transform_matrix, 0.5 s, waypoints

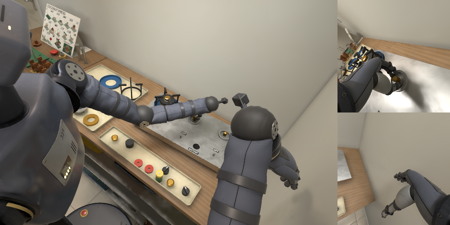R 608 -59 432, 0 0 -100, 100 0 0, 96, tips 15 -12 123, 21 106 124, 4 106 125, -13 107 122, -28 104 102. L 584 463 85, 1 0 -100, 36 -93 0, 21, tips 15 -28 125, 24 -64 125, 6 -64 125, -10 -40 66, -21 -39 59. Base. Camera 323 -285 871, 10 70 -71, 99 -6 9
right matrix: 0.001 1.000 0.000 0.608 1.000 -0.001 -0.001 -0.059 -0.001 0.000 -1.000 0.432; gripper: 0.096; thumb: 0.015 -0.012 0.123; index: 0.021 0.106 0.124; middle: 0.004 0.106 0.125; ring: -0.013 0.107 0.122; little: -0.028 0.104 0.102
left matrix: 0.933 0.359 0.012 0.584 0.359 -0.933 0.003 0.463 0.013 0.002 -1.000 0.085; gripper: 0.021; thumb: 0.015 -0.028 0.125; index: 0.024 -0.064 0.125; middle: 0.006 -0.064 0.125; ring: -0.010 -0.040 0.066; little: -0.021 -0.039 0.059
base: 0.000 0.000 0.000

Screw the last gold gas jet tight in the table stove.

right matrix: 0.000 1.000 -0.001 0.608 1.000 0.000 -0.001 -0.059 -0.001 -0.001 -1.000 0.432
left matrix: 0.813 0.582 0.006 0.584 0.582 -0.813 0.004 0.461 0.008 0.001 -1.000 0.086; thumb: 0.015 -0.028 0.124; ring: -0.010 -0.040 0.065; little: -0.021 -0.040 0.059
